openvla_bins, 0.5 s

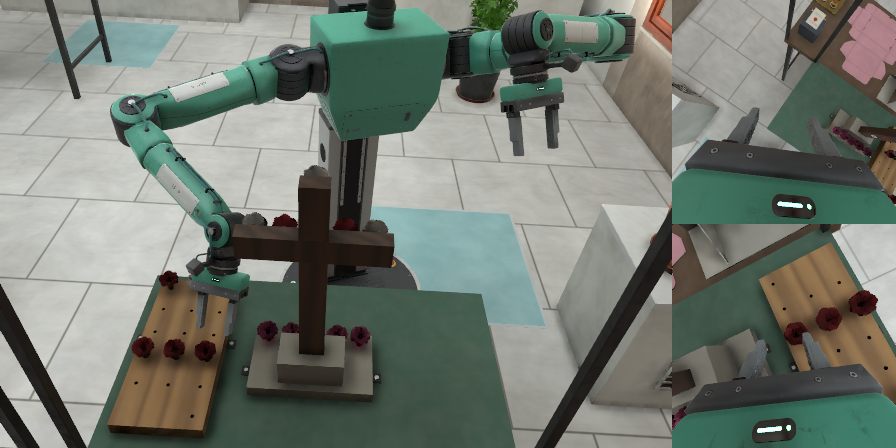R -257 215 1137, -16 97 16, -95 -20 22, 54. L 386 -151 1038, 16 96 22, -92 23 -32, 72. Base. Camera 1845, 4 -76 -65

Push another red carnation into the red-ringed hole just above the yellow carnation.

110 160 142 147 129 127 124 128 128 128 128 128 128 166 128 128 128
